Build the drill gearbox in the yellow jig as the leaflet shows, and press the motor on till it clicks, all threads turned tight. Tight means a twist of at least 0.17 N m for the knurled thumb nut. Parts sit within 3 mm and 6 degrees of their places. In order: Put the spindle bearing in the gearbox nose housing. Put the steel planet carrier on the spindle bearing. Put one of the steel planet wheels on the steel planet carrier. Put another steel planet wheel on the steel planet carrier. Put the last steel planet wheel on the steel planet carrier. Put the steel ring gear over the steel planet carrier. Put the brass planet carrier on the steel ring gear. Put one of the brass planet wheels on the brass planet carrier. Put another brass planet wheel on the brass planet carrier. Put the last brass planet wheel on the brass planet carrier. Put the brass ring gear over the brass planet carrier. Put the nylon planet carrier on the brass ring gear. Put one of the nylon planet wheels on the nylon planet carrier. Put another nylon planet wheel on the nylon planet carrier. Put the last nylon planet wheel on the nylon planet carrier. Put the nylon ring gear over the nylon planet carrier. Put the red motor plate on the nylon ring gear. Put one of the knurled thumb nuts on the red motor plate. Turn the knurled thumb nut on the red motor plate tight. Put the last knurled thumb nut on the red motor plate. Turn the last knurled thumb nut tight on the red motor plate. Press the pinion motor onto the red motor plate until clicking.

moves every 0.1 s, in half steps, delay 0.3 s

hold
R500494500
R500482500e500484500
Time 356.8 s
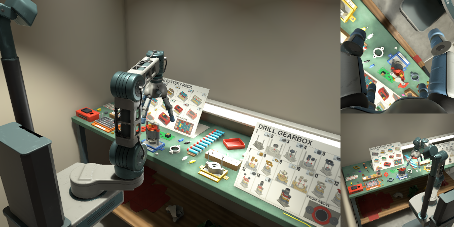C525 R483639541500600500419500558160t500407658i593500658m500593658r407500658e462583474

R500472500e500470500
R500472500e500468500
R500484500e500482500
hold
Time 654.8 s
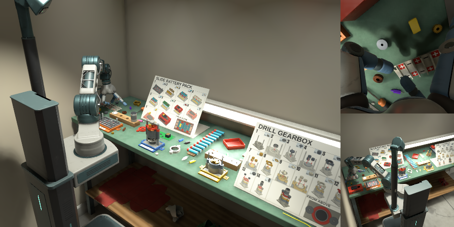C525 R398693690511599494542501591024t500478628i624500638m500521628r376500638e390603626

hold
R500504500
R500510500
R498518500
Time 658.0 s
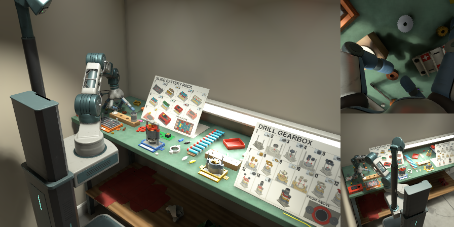C525 R412697682511599495543500590024t500478628i624500638m500521628r376500638e398598623

hold
hold
hold
R498490498500504500500
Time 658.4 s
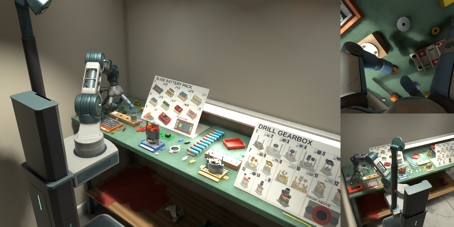C525 R412692682511599495543500590024t500478628i624500638m500521628r376500638e397596621

R499482494500508498500
R499480494497510492500
R497484494493510487500
R494492497491506485500
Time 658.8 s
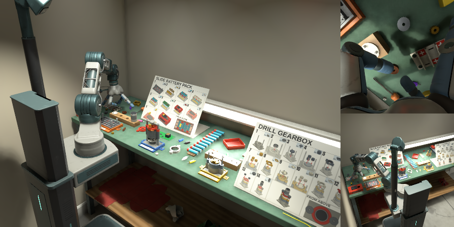C525 R412691682511599495545500590024t500478628i624500638m500521628r376500638e397596621

R496496498491504485500
R498498500491502489500
R500500500493500491500
hold
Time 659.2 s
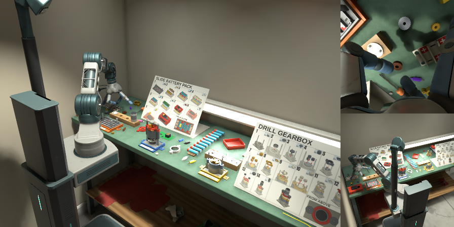C525 R411688681519598490550499587024t500478628i624500638m500521628r376500638e393597622

hold
R500500498
hold
hold
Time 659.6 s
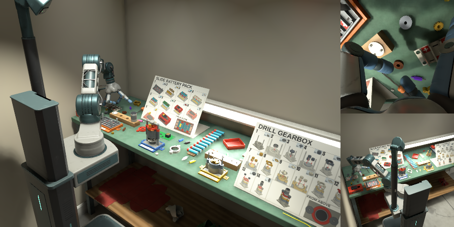C525 R411688681524596486550500587024t500478628i624500638m500521628r376500638e391601625

R498506500
R498512498
R498518498
R500520500
R500520500
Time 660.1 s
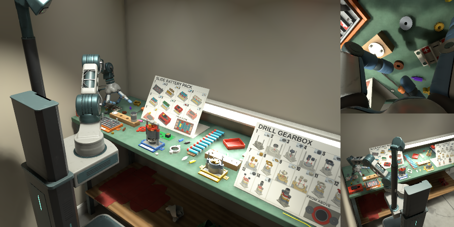C525 R411689681524596486550500587024t500478628i624500638m500521628r376500638e390601625

R500518500
R500514500
R500510500
R504506496
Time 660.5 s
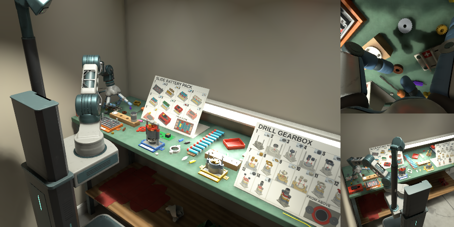C525 R411693681524596486550500587024t500478628i624500638m500521628r376500638e390602626

R511502493
R519500490
R524500486
R526498485
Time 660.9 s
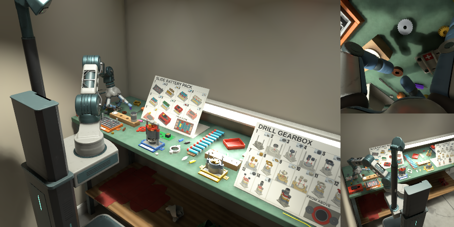C525 R411695680524596486550500587024t500478628i624500638m500521628r376500638e391602626

R526498485
R526500485
R524500486
R524500486
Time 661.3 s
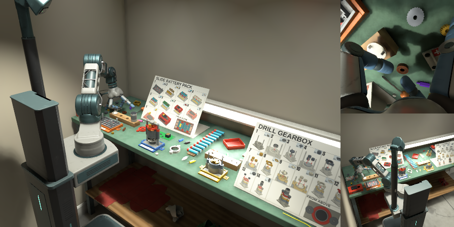C525 R416695677524596486550500587024t500478628i624500638m500521628r376500638e393600624

R523498486
R526500485e507494491
R523500486
R513500491
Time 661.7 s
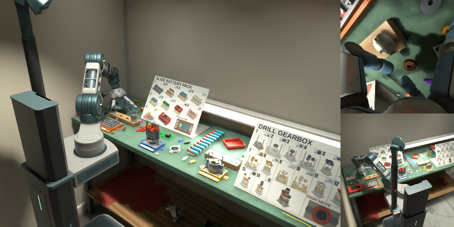C525 R421695674524596486550500587024t500478628i624500638m500521628r376500638e396598623

R504498498
R498494502
R494488503
R494484503
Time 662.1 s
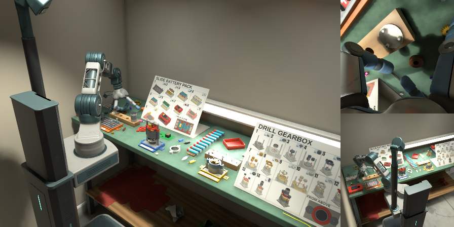C525 R425695672524596486550500587024t500478628i624500638m500521628r376500638e397597621

R496480504
R496474502
R498470502
R498478502
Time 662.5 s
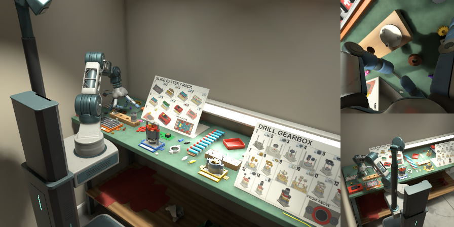C525 R424692673524596486550500587024t500478628i624500638m500521628r376500638e397596621

hold
hold
hold
R494500503504514498500t500501499m500498499
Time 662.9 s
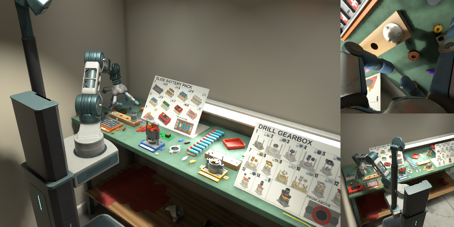C525 R423687673524596486550500587024t500478628i624500638m500521628r376500638e396595620

R487500507508528497500t500502498i497500503m500496497r503500503
R479500512511544495500t500501500i500500499m500499500r500500499
R472500515514556497500
R466500521520566504500
R466498523525572509500
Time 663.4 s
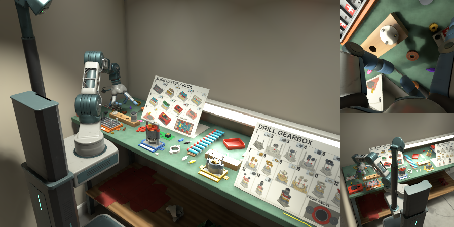C525 R422687674524596486558497581022t500479627i623500639m500520627r377500639e395596620

R464498522525578513500
R464498522522578516500
R464498522518576518500
R466498523516572516500
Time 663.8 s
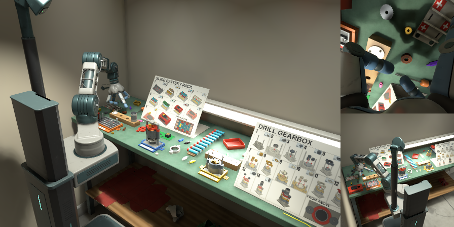C525 R415687678517598490588490546022t500479627i624500638m500520627r376500638e393597620

R470498521511564511500
R474498517505554507500
R481500512502540502500
R485500509500528500500
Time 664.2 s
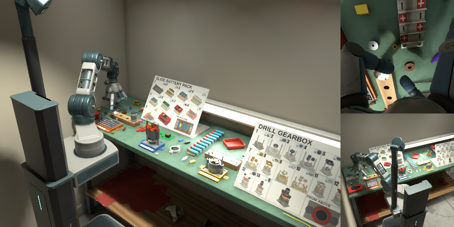C525 R407687683503600498600497492022t500479627i624500638m500520627r376500638e394596618

R493500505500516500500
R498500502
hold
hold
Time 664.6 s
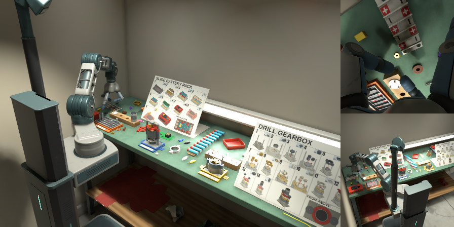C525 R403687686500600500592499461022t500479627i624500638m500520627r376500638e393598619

hold
R502524500
R502548500
R502562500
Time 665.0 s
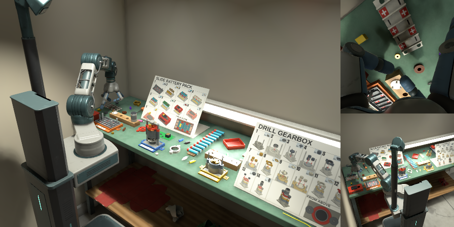C525 R402687686500600500591500459022t500479627i624500638m500520627r376500638e393598619

R502560500
R500548500e497522512
R500534500
R500524500
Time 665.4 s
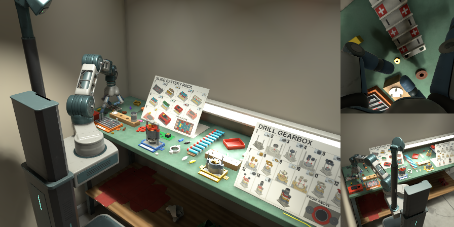C525 R402695686500600500591500459022t500479627i624500638m500520627r376500638e393600621

R502518500
R502514500
R500510500r499500499
R500510498r499500499
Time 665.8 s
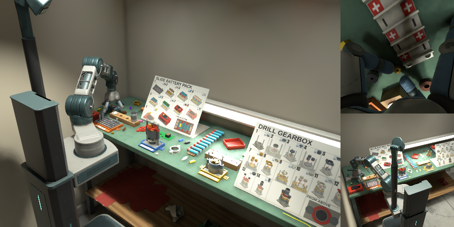C525 R402703686500600500591500459022t500479627i624500638m500520627r376500638e393604624

hold
hold
Rt500505500m500495500r502500502
hold
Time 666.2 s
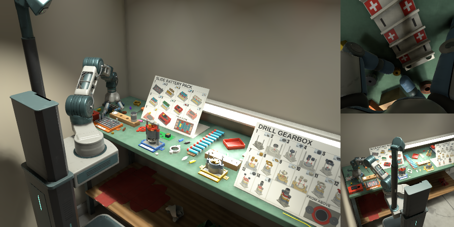C525 R403705687500600500591500459022t500479627i625500637m500520627r374500636e393605624

Rt500505500m500495500
Rt500505500m500495500
Rt500505500m500495500
Rt500505500m500495500
Rt500505500m500495500
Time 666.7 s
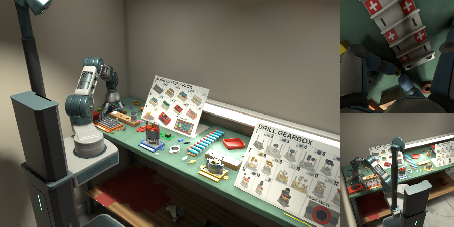C525 R403704686500600500591500459012t500484627i625500637m500516627r374500637e393605624

Rt500501499i498500502m500498498r502500502
Rt500502497i495500504m500496496r505500505
Ri493500507r507500507
R500506500i494500506
